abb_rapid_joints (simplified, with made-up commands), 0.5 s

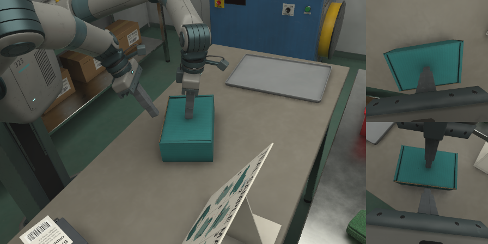R joints 128 15 -121 128 -97 57 -75, 523 -29 959, 40 5 -91, 12 -99 0, 0. L joints 108 9 -111 76 121 -81 67, 631 -8 943, -15 -3 -99, 13 -99 1, 0. Torso joints 619. Base. Camera 859 -786 1580, -24 73 -64, 97 23 -10
T_ROB_R: MoveAbsJ [128.5,15.1,-121.5,128.1,-97.1,56.9,-75.2], v10, fine, tool0;
T_ROB_R: g_MoveTo 0.0;
T_ROB_L: MoveAbsJ [108.4,8.9,-110.9,76.1,120.7,-80.8,67.2], v10, fine, tool0;
T_ROB_L: g_MoveTo 0.0;
Set_torso [619.5];
Set_base [0.0,0.0,0.0];

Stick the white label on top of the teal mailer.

T_ROB_R: MoveAbsJ [130.1,15.8,-120.5,128.4,-94.6,57.3,-76.5], v40, fine, tool0;
T_ROB_L: MoveAbsJ [111.5,8.6,-110.1,74.3,123.5,-84.1,66.2], v100, fine, tool0;
T_ROB_L: g_MoveTo 25.0;
Set_base [-0.1,0.0,0.0];
